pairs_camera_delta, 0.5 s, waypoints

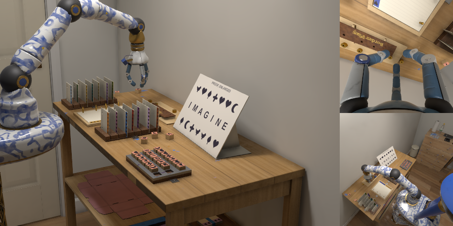R -133 -133 2215, 4 95 32, -40 -28 87, 35, tips 0 -25 146, 22 13 147, -22 13 147. Base. Camera 679, 0 -95 -31

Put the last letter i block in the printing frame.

position x=-53 y=-15 z=+137 rotation rx=+0.2 ry=-40.9 rz=-15.3 grip=+1 thumb thumb_x=+0 thumb_y=+0 thumb_z=+0 index index_x=+0 index_y=+0 index_z=+0 middle middle_x=-1 middle_y=+1 middle_z=+0
